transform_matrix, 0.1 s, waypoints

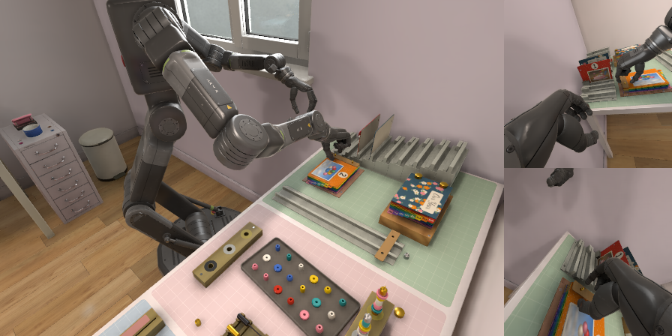R 506 -279 51, 25 -8 -96, 89 42 20, 18, tips 15 24 124, 15 70 126, 6 43 74, -10 41 66, -21 39 59. L 491 -41 116, -6 -37 -93, -80 58 -18, 31, tips 15 -24 124, 21 -70 125, 4 -69 125, -12 -70 122, -28 -72 109. Base. Camera 1 -998 644, 21 77 -60, 95 -31 -7
right matrix: -0.386 0.887 0.254 0.506 0.906 0.416 -0.076 -0.279 -0.173 0.200 -0.964 0.051; gripper: 0.018; thumb: 0.015 0.024 0.124; index: 0.015 0.070 0.126; middle: 0.006 0.043 0.074; ring: -0.010 0.041 0.066; little: -0.021 0.039 0.059
left matrix: -0.600 -0.797 -0.065 0.491 -0.727 0.578 -0.371 -0.041 0.333 -0.176 -0.926 0.116; gripper: 0.031; thumb: 0.015 -0.024 0.124; index: 0.021 -0.070 0.125; middle: 0.004 -0.069 0.125; ring: -0.012 -0.070 0.122; little: -0.028 -0.072 0.109
base: 0.000 0.000 0.000

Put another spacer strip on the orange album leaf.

right matrix: -0.386 0.887 0.254 0.504 0.906 0.416 -0.076 -0.280 -0.173 0.200 -0.964 0.051; gripper: 0.019; thumb: 0.015 0.023 0.124; index: 0.015 0.071 0.126; ring: -0.010 0.041 0.065; little: -0.021 0.039 0.058
left matrix: -0.589 -0.805 -0.065 0.491 -0.734 0.567 -0.373 -0.041 0.337 -0.172 -0.926 0.116; gripper: 0.030; middle: 0.004 -0.070 0.125
base: 0.001 0.000 0.000
